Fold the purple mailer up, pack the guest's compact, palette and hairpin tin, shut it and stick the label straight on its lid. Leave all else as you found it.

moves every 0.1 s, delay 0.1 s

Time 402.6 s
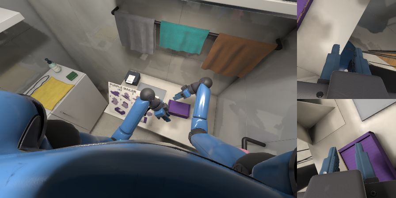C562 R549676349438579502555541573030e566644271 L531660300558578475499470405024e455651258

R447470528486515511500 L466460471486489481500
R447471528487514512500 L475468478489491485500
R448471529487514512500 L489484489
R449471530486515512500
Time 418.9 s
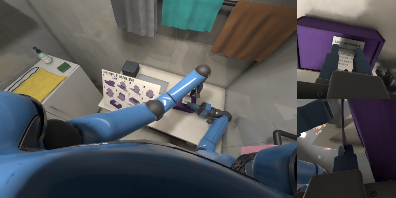C562 R567664328408502538496599484000e568651248 L571665345500600500596500473027e508617297

R500501500 L500512500
R500501501 L499509500
L499506499
L499504499
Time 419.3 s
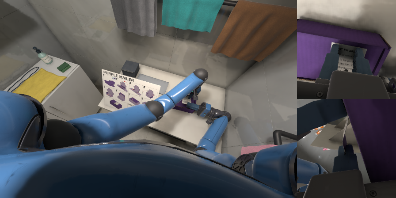C562 R567665328408502538496599484000e568650248 L571671345500600500596500473027e508617296

hold
hold
R500498500500500500513
R500497499
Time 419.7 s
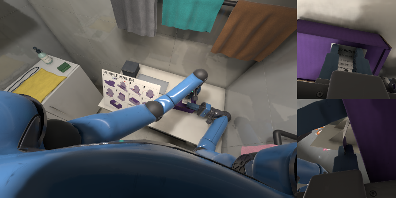C562 R567665328408503538496599484000e568650248 L571671345500600501596500473027e508618296

R498497495 L499504499499500500500
R496496490500500501500
R494497486500502501500
R493498484500504500500
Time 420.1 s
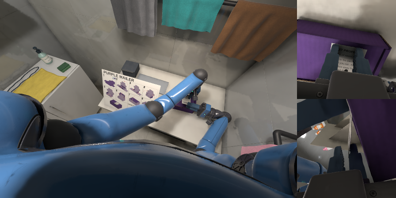C562 R567664326408502539496599484013e567651247 L571671345500600501596500473027e508618297

R493497483500504500500
R493494483500504500500 L499502499
R495492486500505500500 L499496498
R497492490500504500500 L499490495
